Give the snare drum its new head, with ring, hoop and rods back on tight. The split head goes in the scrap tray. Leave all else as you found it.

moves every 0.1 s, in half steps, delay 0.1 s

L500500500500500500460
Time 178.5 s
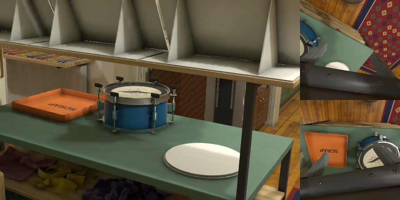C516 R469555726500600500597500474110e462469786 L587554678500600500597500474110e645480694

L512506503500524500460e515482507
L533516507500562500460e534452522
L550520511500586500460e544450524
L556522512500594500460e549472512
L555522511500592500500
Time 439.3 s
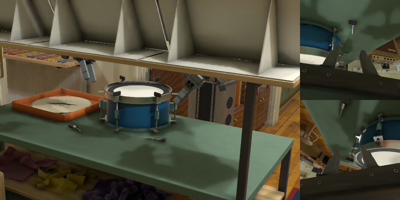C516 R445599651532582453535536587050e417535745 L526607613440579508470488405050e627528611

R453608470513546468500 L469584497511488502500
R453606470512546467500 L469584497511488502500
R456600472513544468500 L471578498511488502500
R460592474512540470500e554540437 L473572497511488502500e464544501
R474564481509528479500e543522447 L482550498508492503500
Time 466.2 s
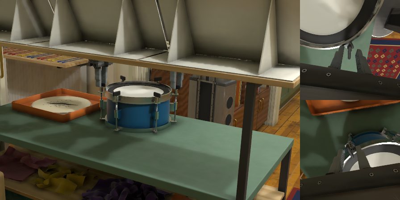C516 R455605665500600500546500589030e436514719 L529605664500600499566500575030e559505621

hold
R500476500e504474500 L500478500e505476503
R501456498500494500500e509450501 L499458502500498500500e511458505
R503462495499462502500e514454497 L499464509500484500500e505466508
R507482493499426502500e517470492 L496482517500470500500e492484509
R509490487499410502500e515482491 L493492519501464498500e485492509
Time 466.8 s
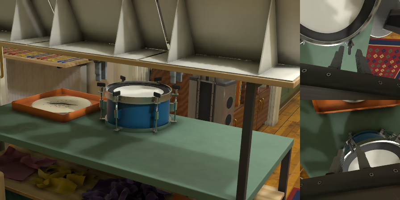C516 R455599665500600500536500593030e437506719 L529599665500600499563501578030e560500622

R507492485499408502500 L491494518501464498500e484494511
R507492485499408502500 L491494518500464500500e484492511
R509492489499408502500 L493492519500464500500
R511490490499410502500 L494492520500464500500
R508490488500408504500 L495492518500462500500
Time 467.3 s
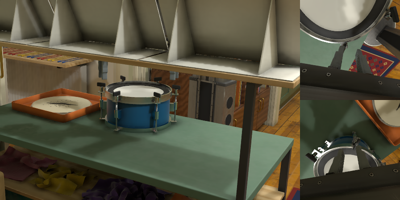C516 R457596661499600499453501588030e442501716 L527597669501600500533500594030e556497625

R508492488500410504500 L494492517500464500500
R509492487501408503500 L491492518500464500500
R509492487501408503500 L493492519500464500500
R508492488501410503500 L494492517500464500500
R509492487500410504500e512496493 L493494519500466500500
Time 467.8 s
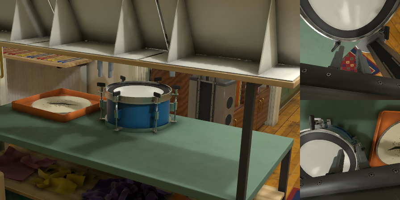C516 R459594658498600497402498521030e448495714 L525594674501600500498500600030e552496628

R511494483500408504500e512498493 L490496522500468500500
R512498477500408504500e516504486 L487500525500470500500
R515502469498410506500e524504482 L483502527500474500500
R518508464500410507500e530512476 L481506530500480500500
R521510459500408507500e531518474 L478508534500484500500
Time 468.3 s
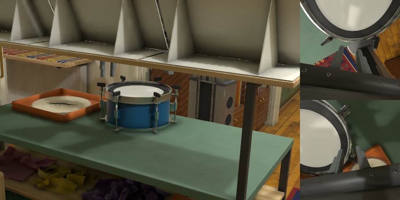C516 R463593652497600495421494440030e453494711 L522594681501600500469500595030e546495633

R523510457499408509500e529524473 L477510535499484502500
R521510456498408511500e526530474 L476510537499484502500
R523512457501410510500e533528474 L477510535500486500500
R523512457501410510500 L476510534502486501500
R524510456501410513500 L477510535502486501500
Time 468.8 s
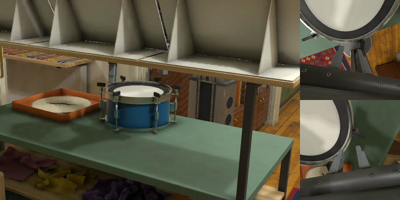C516 R468596641495599491495491401030e461501703 L515596690500600499455501589030e536498641

R523508457501416513500 L478510534500486500500e472504529
R513506475500448507500 L487506520
R503502492499482502500 L496500507500498500500
hold
R500500500
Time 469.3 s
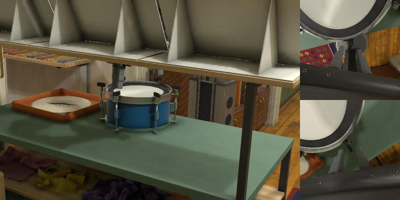C516 R473598632493599488551494414030e472502699 L511598696500600500447500585030e531499647

R502504501 L500504500
R500524500 L502526501
R499542502 L502544501
R499534502 L500534500
hold
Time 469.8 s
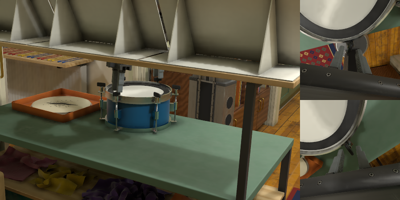C516 R473603633493599488551493414030e471505698 L511603697500600500447500585030e529504647

hold
L502498501
hold
hold
R498502499500500500470 L498500499500500500470
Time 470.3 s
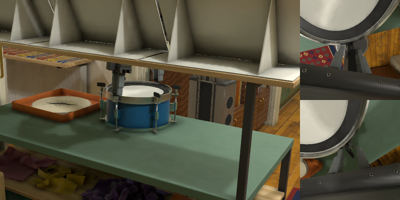C516 R473604633493599488551493414030e471506698 L511605697500600500447500585030e529505647

hold
hold
L502500501
hold
hold
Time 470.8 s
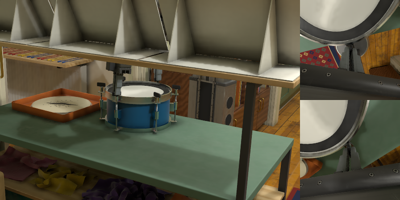C516 R472605633493599489551494414006e471507698 L511605696500600500447500585006e529505647

R502498501498520496500 L501500503500524500500
R502498501494558491500 L501500503500566500500
R503498499491586487500e473530504 L502500501500596500500
R503498499490594486500 L502500501500604500500
R501498498490596486500 L502500501500608500500e500488504
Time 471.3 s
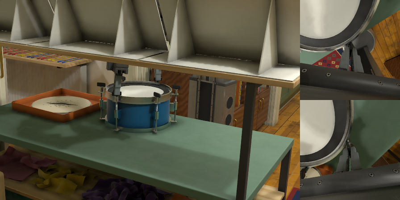C516 R472605633491599489517491402007e470510697 L511605696500600500486500599006e529504647

R501498498490596486500 L502500501500606500500
R501498498490598486500 L502500501500606500500
R501500498489598488500 L500500500500608500500e500488504
R501500498489578491500 L500500500500588500500
R500500500493540496500 L500500500500544500500
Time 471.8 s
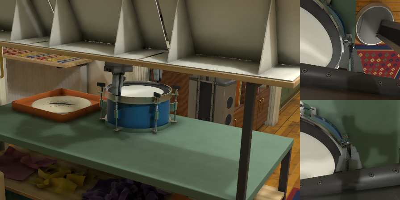C516 R472605633493599490435488425009e467516698 L511605697500600500575500566006e529502649

hold
hold
R501500498497506501500 L498500499500526500500
L498500499500544500500
L498500499501534503500
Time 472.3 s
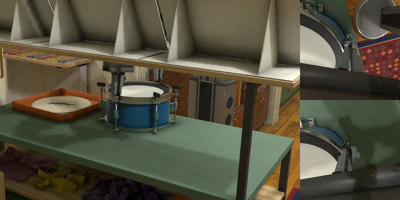C516 R472605633493599489424488437011e466517698 L511605697501600500588499547008e529501649

L498500499501516503500
L498500499500508500500
hold
hold
R501500498497504501519 L498500499499506502520
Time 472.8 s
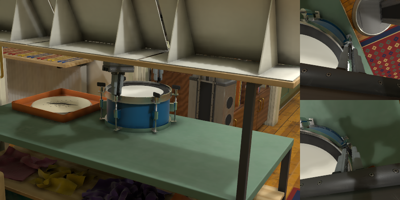C516 R472605633493599489423488437011e466517698 L511605697500600500594499535010e529501649

hold
L498500499500504500500
hold
hold
R500500500
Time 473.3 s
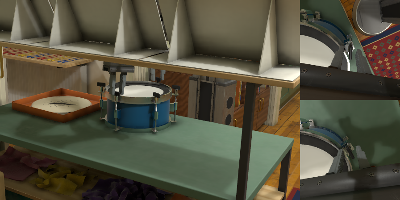C516 R472605633493599488422487438030e466517698 L511605696500600500594500533030e529501649

hold
hold
R500476500 L500476500
R501456503 L501456498500494500500
R499460521503500499500 L508460488500462500500
R496476540505500496500 L512476477500426500500e526480478
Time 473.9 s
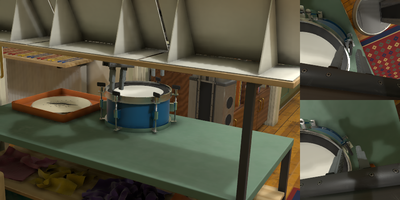C516 R472599633493599488422487438030e465514699 L511599696500600500593500538030e530497649

R493486548505500496500 L513486468500410500500e528488471
R493488548505500496500e463472524 L510488466500408500500e527492472
R493486548507500497500 L512486467500408500500e529492473
R495486549507500497500 L514486466500408500500e531488474
R496486550508500495500 L515486469500408500500e530490476
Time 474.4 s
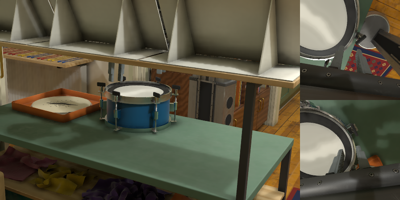C516 R471595646495600493422492438030e455507705 L515595687500600500533500594030e538493642

R495486549508500495500e471474527 L515486469500408500500
R493486548505500496500e477466525 L512486467501408498500
R495486549505500496500 L511488464501408498500
R497490553507502497500 L508492458498408499500
R499496557 L503496447498408499500
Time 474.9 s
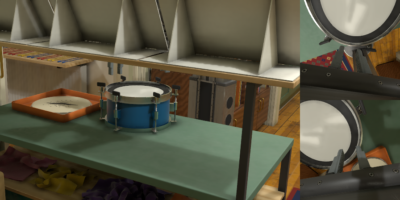C516 R469591660499600498422498438030e447501713 L518591678500600501449499586030e547491634

R503504562504502498500 L494502435500408500500
R507510566 L488510423500408500500e540514467
R510514570501502498500 L482516413500408500500e536520471
R512518574500504500500 L479518406498408499500e534526469
R514520575 L479518403498410499500e528526475
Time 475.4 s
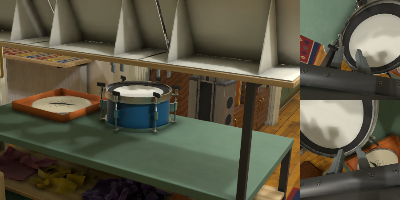C516 R471593677500600500420500440030e437501721 L515594658500600501401500516030e558495625

R514518575503504499500 L479518403500408500500e526524478
R513518572 L478518405499410502500
R512518570501504498500 L479516410497416501500
R508510543 L488510445497446501500
R502502516 L496504481
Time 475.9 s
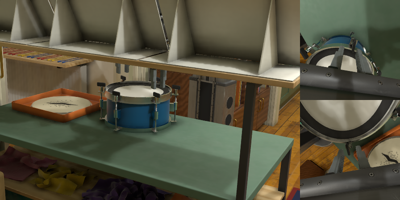C516 R474598697500600500418500442030e429504729 L510598632500600500421501439030e564502620

L498500499
hold
hold
hold
L499498502
hold
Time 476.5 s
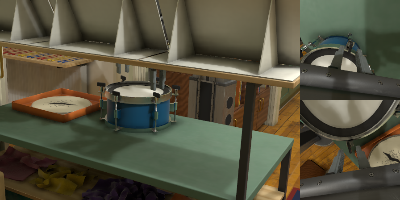C516 R474598697500600500418500442030e429504729 L510599632500600500423500436030e564503619

hold
L499500502
hold
hold
R502526501 L498524499
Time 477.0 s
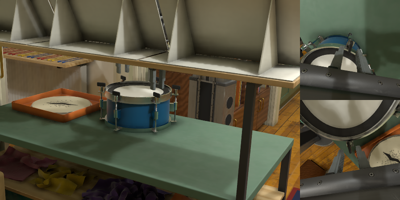C516 R474598697500600500418500442030e429504729 L510598632500600500423500436030e564503619

R503546502 L497546501
R502536501 L497536501
hold
R501500503 L502500501
hold
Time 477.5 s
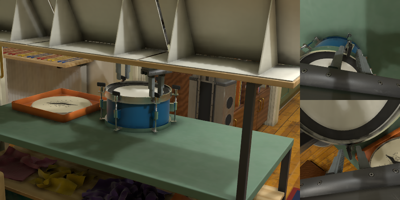C516 R474605697500600500418501442030e429510728 L509605632500600500423500436030e562508619

hold
hold
L499502497
hold
L501500498
